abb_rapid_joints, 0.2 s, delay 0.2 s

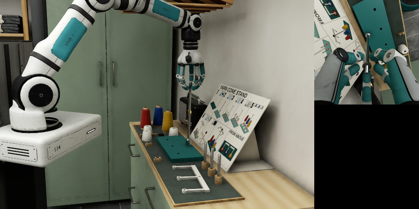R joints -54 28 76 0 73 -80, 423 496 282, 2 2 -100, -69 72 0, 30, tips 0 -23 147, 21 -7 147, 13 18 147, -13 19 146, -21 -7 147. Torso joints 661. Base. Camera 691 -740 463, -31 93 -20, 95 32 1
MoveAbsJ [-53.8,28.3,76.4,-0.2,73.2,-80.0], vmax, fine, tool0;
g_MoveTo 29.8;
Set_thumb [0.0,-23.0,146.8];
Set_index [21.4,-7.0,146.8];
Set_middle [13.5,18.2,146.9];
Set_ring [-13.4,18.8,146.5];
Set_little [-21.4,-6.9,146.6];
Set_torso [661.3];
Set_base [0.0,0.0,0.0];

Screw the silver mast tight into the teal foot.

MoveAbsJ [-53.7,29.8,73.9,0.3,76.1,-85.3], vmax, fine, tool0;
g_MoveTo 26.5;
Set_thumb [0.0,-21.9,146.3];
Set_index [20.4,-6.3,146.7];
Set_middle [12.5,17.3,146.7];
Set_ring [-12.8,17.8,146.4];
Set_little [-20.1,-6.5,146.4];
Set_base [-0.1,0.1,0.0];
